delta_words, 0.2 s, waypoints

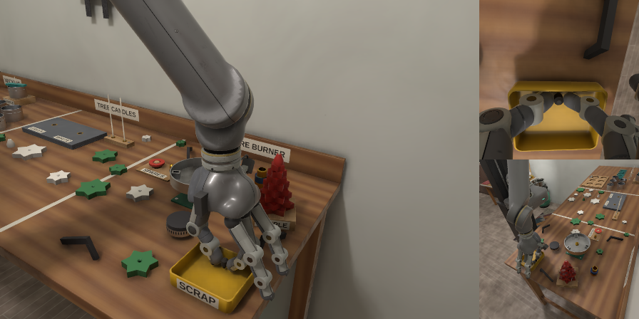R -6 409 462, 6 100 -3, 86 -7 -50, 11, tips 0 -19 176, 30 95 176, 0 15 178, -30 96 176. Camera 1239, 2 43 90, 100 -5 0

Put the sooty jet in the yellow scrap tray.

R up 4 open 8t500494500i500507497m500504500r500507496
